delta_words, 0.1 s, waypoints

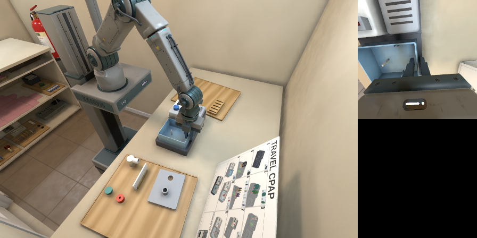R 32 614 497, 0 100 0, 91 0 -42, 15. Base. Camera 679, -2 71 70, 100 2 0

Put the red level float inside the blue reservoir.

R up 26 tipaway 1 B500500500
